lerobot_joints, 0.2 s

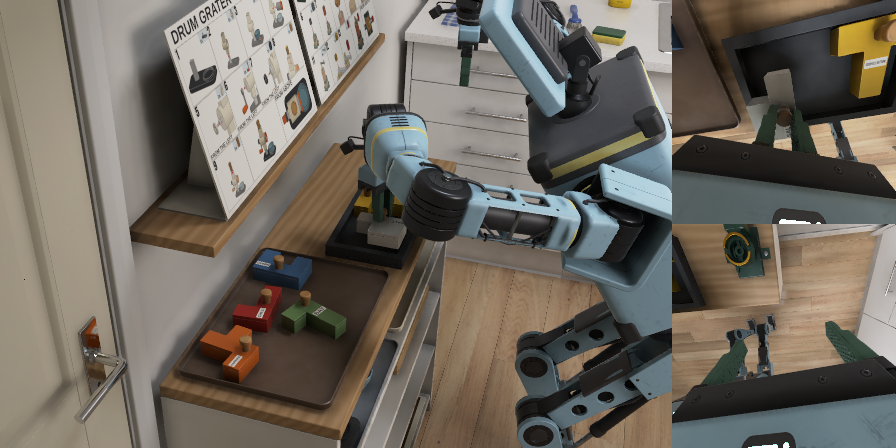R joints 164 69 -90 118 -57 115 -123, 359 -341 236, 0 0 -100, 0 -100 0, 110. L joints 139 26 -95 100 105 -90 41, 496 89 86, 0 0 -100, -53 -85 0, 20. Torso joints 322. Base. Camera 340 1582 1010, 14 -83 -54, -98 -17 1
{"right_j1.pos": 163.7, "right_j2.pos": 69.4, "right_j3.pos": -90.5, "right_j4.pos": 118.5, "right_j5.pos": -57.1, "right_j6.pos": 115.1, "right_j7.pos": -123.5, "right_grip.pos": 100, "left_j1.pos": 138.9, "left_j2.pos": 26.4, "left_j3.pos": -95.2, "left_j4.pos": 100.1, "left_j5.pos": 104.7, "left_j6.pos": -89.7, "left_j7.pos": 41.2, "left_grip.pos": 18, "t1.pos": 321.7, "forward.pos": 0.0, "left.pos": 0.0, "turn_left.pos": 0.0}

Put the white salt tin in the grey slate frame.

{"right_j1.pos": 163.7, "right_j2.pos": 69.4, "right_j3.pos": -90.5, "right_j4.pos": 118.5, "right_j5.pos": -57.2, "right_j6.pos": 115.1, "right_j7.pos": -123.5, "right_grip.pos": 100, "left_j1.pos": 138.5, "left_j2.pos": 26.2, "left_j3.pos": -95.4, "left_j4.pos": 99.2, "left_j5.pos": 104.3, "left_j6.pos": -89.5, "left_j7.pos": 41.1, "left_grip.pos": 0, "t1.pos": 321.7, "forward.pos": 0.1, "left.pos": 0.2, "turn_left.pos": 0.0}
